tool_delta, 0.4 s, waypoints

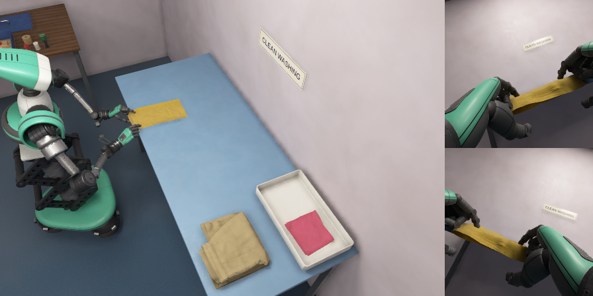R -487 1541 1392, 53 48 70, 48 -85 22, 41, tips 15 9 124, 15 85 125, 6 44 74, -10 40 66, -22 40 59. L -542 1541 1509, 88 48 -3, -47 85 -22, 40, tips 15 -9 124, 15 -84 125, 6 -43 74, -10 -40 66, -21 -39 59. Base. Camera 2320, 2 77 63, 100 -2 0

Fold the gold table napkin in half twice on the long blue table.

R500498499500500500498t500501500i500497500m500500500r500500499l500500500 L500502501500501500499t500500500i501502500m500500500r500500501l499500500 B500500500
